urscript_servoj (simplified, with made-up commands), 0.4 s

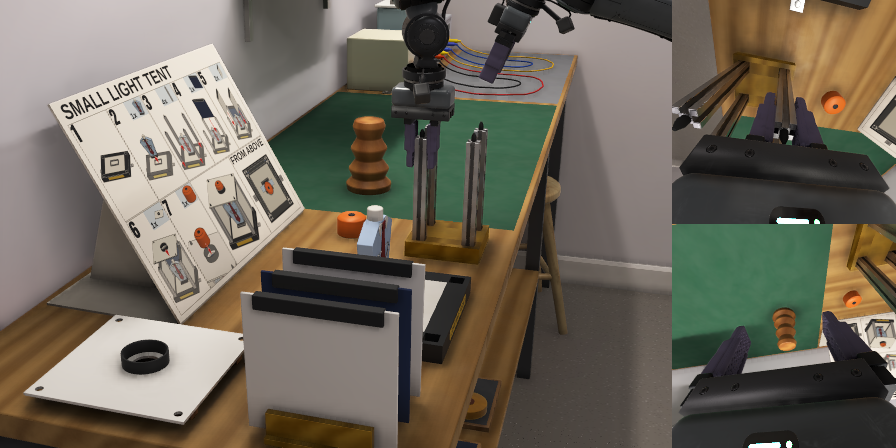R joints -18 14 -14 136 28 -94 -7, 366 -233 268, 37 1 -93, 0 100 1, 94. L joints 78 14 -111 87 -65 -10 72, 438 54 170, 0 0 -100, 100 -1 0, 24. Torso joints 724. Base. Camera 151 1441 606, 28 -89 -36, -95 -30 -1
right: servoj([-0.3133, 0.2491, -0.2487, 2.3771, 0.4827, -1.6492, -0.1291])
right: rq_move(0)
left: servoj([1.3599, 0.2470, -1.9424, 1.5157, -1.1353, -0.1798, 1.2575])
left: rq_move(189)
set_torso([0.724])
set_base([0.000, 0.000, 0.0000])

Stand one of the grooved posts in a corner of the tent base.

right: servoj([-0.3158, 0.2455, -0.2484, 2.3730, 0.4838, -1.6426, -0.1327])
left: servoj([1.4368, 0.2841, -1.9268, 1.5982, -1.1791, -0.1369, 1.3001])
left: rq_move(254)
set_torso([0.726])
